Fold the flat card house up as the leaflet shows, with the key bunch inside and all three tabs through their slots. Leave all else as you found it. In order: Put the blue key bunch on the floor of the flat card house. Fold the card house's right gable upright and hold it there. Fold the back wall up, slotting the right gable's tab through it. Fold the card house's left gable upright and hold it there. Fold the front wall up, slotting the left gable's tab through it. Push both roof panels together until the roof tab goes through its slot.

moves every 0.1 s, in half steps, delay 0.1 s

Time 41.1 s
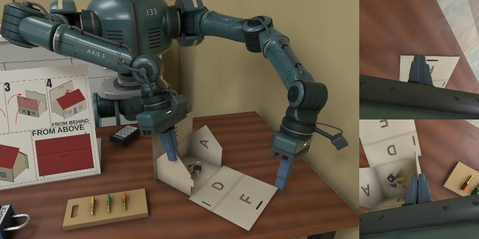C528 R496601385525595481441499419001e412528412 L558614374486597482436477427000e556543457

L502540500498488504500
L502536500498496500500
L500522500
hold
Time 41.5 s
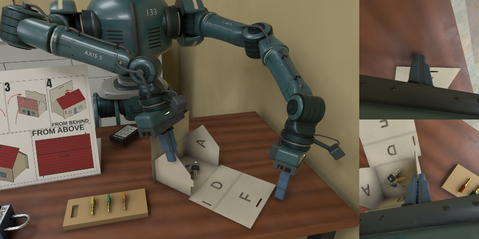C528 R496601385525595482444499417001e411528412 L559622374485597479444474421000e557548457

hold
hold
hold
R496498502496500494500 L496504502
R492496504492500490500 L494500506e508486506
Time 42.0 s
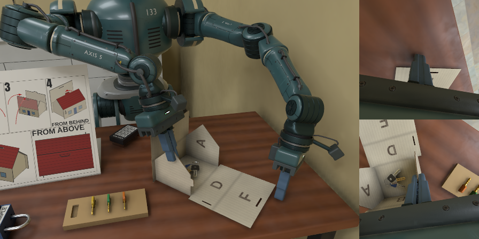C528 R496600385526595482444499417001e411528412 L559622374485597478444474421000e557548457

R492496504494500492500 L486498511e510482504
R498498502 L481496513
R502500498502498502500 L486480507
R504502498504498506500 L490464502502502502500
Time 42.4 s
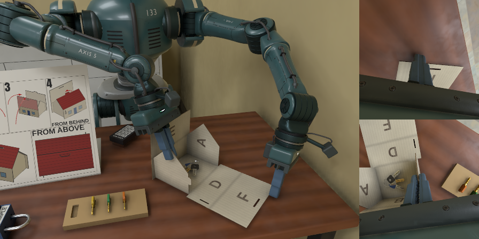C528 R494600385530593478444499417002e407527412 L556621376485597479444474421000e559544459

R506504498504500508500 L486446505504504506500
R506506496504500508500 L482436511509506512500
R504504498504500504500 L477434515515506521500
L471440519519508527500
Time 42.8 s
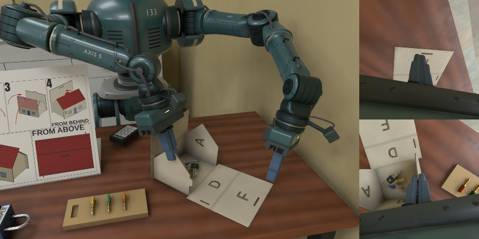C528 R496600385526595482444499417001e411528412 L553609378479596484444474422000e560539460

L461442526519510529500
L457444530519512529500
L453450532519510527500e487488489
R500506500 L451460532519508525500
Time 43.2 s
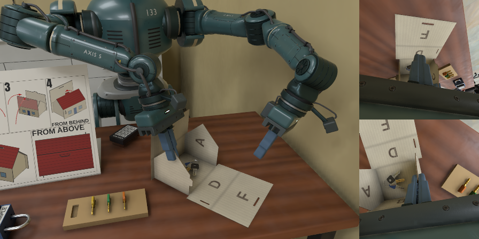C528 R496600385526595482444499417001e411528412 L544596384458591500444474422000e558538458

L453474528513508521500
L455494520507506516500
L452516508499502512500e519522515
L446536499492500510500e517528513
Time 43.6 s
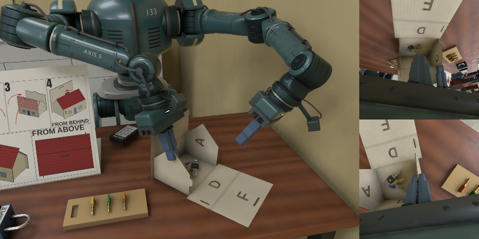C528 R496600385526595482444499417001e411528412 L533592389446583509444472422000e558537458

L445554487488498509500
L445564481486498509500
L455560482488500509500
L467548488490500506500
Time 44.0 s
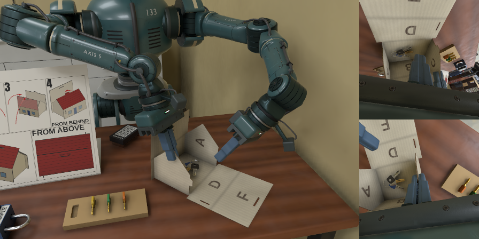C528 R496600385526595482444499417001e411528412 L521605387440580502446462425000e560544459

L476530497
L482512505
L486502509
L488502509
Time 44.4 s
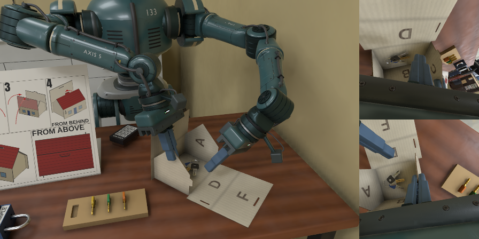C528 R496600385526595482444499417001e411528412 L516610386438579499447458426000e559549459

L492502506
L500502500
L518500489
L527502481
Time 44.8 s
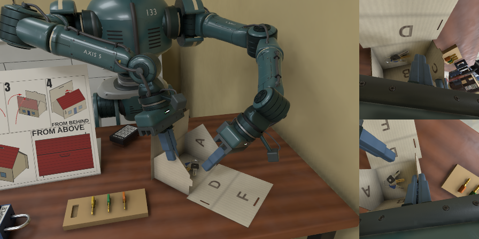C528 R496600385526595482444499417001e411528412 L515610387438579499447458426000e560549460

L521502485
hold
hold
hold
R496506502496500496500 L536504490497494488500
